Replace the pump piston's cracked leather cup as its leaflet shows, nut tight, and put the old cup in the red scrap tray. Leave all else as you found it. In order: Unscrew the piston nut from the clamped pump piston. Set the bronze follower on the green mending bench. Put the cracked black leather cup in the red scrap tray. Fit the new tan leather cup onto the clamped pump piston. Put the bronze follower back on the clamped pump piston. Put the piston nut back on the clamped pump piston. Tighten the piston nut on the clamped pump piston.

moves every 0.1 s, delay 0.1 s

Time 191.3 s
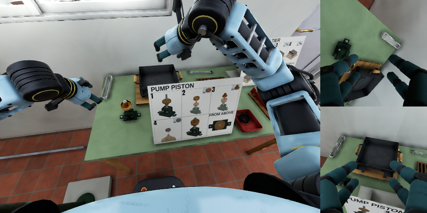C552 R506554349474569567594500535057t519463631i519537631m481537631r481463631e583558303 L427587328492581558437451560053t519535631i519466631m481466631r481534631e372555250

done
